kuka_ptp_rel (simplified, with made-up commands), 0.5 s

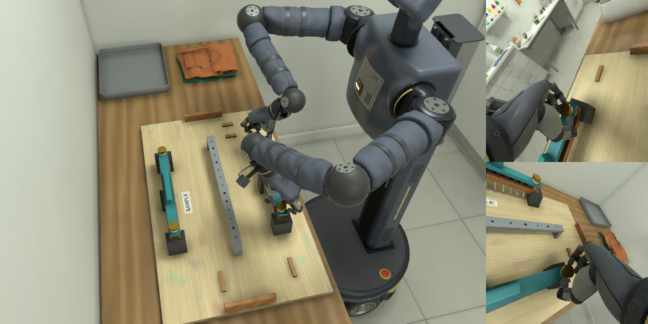R joints 93 19 -111 122 62 -104 150, 420 -87 100, 0 0 -100, 71 -70 0, 17, tips 17 24 107, 17 69 108, 7 44 69, -10 41 62, -22 40 55. L joints 96 33 -114 100 107 -102 -156, 423 210 100, 0 0 -100, 75 -66 1, 18, tips 17 -24 107, 17 -70 108, 6 -43 72, -10 -40 63, -22 -39 56. Torso joints 685. Base. Camera 721 911 1143, -16 -65 -75, -97 23 1

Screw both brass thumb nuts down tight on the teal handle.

R: PTP_REL {A1 8.52, A2 14.80, A3 -11.48, A4 10.77, A5 -22.94, A6 32.85, A7 -41.95}
R: GRIP(17.2)
R: SET_thumb({thumb_x -0.1, thumb_y -0.2, thumb_z -1.0})
R: SET_middle({middle_x 0.0, middle_y -0.3, middle_z 2.3})
R: SET_ring({ring_x 0.1, ring_y 0.1, ring_z 1.4})
R: SET_little({little_x 0.2, little_y 0.1, little_z 2.4})
L: PTP_REL {A1 -2.10, A2 9.04, A3 2.60, A4 -6.30, A5 16.69, A6 12.22, A7 32.17}
L: SET_middle({middle_x 0.0, middle_y -0.7, middle_z 1.5})
L: SET_ring({ring_x 0.1, ring_y 0.0, ring_z 2.3})
L: SET_little({little_x -0.2, little_y 0.6, little_z 1.2})
